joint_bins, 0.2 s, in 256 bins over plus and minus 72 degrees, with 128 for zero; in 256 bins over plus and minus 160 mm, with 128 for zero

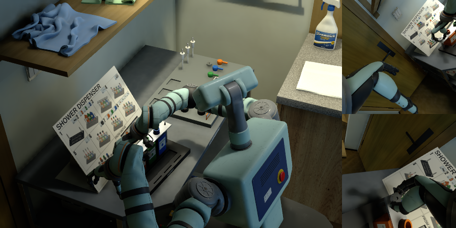R joints 96 25 -56 105 91 -111 98, 472 101 123, -1 -1 -100, 86 52 -1, 19, tips 12 24 104, 20 55 105, 5 56 105. L joints 130 132 -62 128 156 -120 72, 301 383 315, 0 0 -100, -100 0 0, 81, tips 13 10 103, 18 -89 104, 3 -90 105. Torso joints 160. Base. Camera -395 1083 1329, 44 -65 -61, -84 -55 -2

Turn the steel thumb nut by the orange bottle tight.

145 125 111 122 143 111 184 14 126 121 130 128 131 128 128 132 129 128 128 128 128 128 128 128 255 128 128 128 128 128 128 128 128 128 128 128 128 128
